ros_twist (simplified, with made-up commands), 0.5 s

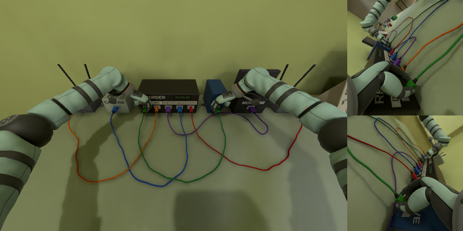R 636 -227 53, 14 -1 -99, 2 100 -1, 14, tips 14 26 104, 19 52 106, 4 53 105. L 640 149 55, 14 1 -99, -1 100 1, 14, tips 14 -24 104, 19 -50 106, 4 -51 105. Base. Head 0 32. Camera 191 0 448, 72 0 -70, 0 -100 0

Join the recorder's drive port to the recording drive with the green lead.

right_twist: {linear: {x: -0.001, y: 0.000, z: 0.000}, angular: {x: 0.00, y: 0.00, z: 0.00}}
right_gripper: {position: 0.000}
right_thumb: {thumb_x: 0.000, thumb_y: 0.000, thumb_z: 0.000}
right_index: {index_x: 0.000, index_y: 0.000, index_z: 0.000}
right_middle: {middle_x: 0.000, middle_y: 0.000, middle_z: 0.000}
left_twist: {linear: {x: 0.013, y: 0.004, z: -0.001}, angular: {x: 0.00, y: 0.00, z: -0.08}}
left_gripper: {position: 0.000}
left_thumb: {thumb_x: 0.000, thumb_y: 0.000, thumb_z: 0.000}
left_index: {index_x: 0.000, index_y: 0.000, index_z: 0.000}
left_middle: {middle_x: 0.001, middle_y: 0.003, middle_z: 0.000}
cmd_vel: {linear: {x: 0.000, y: 0.000}, angular: {z: 0.000}}
head: {pan: 0.00, tilt: 0.00}
